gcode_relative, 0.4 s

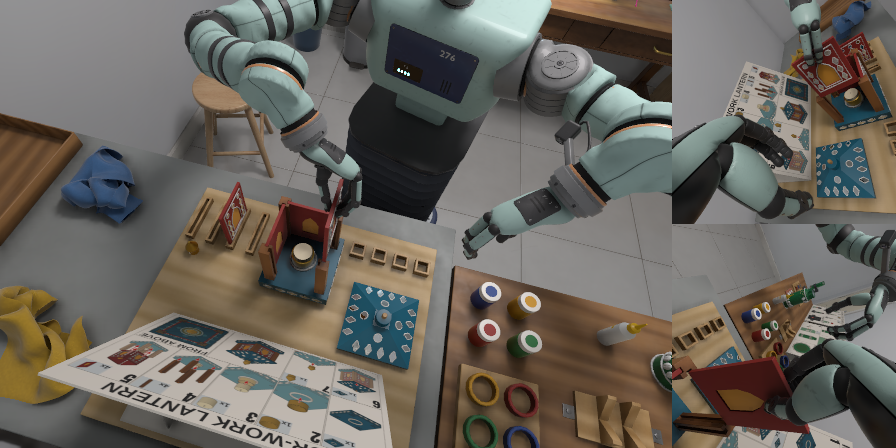R 529 14 1068, 35 14 -93, -28 96 3, 3, tips 13 32 105, 18 47 105, 3 48 105. L 484 234 1104, 0 0 -100, -77 64 0, 39, tips 12 -14 105, 18 -65 106, 3 -65 106. Base. Camera 807 140 1543, -46 -20 -87, -50 86 7

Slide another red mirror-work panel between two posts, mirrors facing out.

T1 G91 G1 X-0.4 Y0.1 Z-9.2 A0.0 B0.0 C0.0 S0.0
T2 G91 G1 X0.0 Y0.0 Z0.0 A0.0 B0.0 C0.0 S39.0
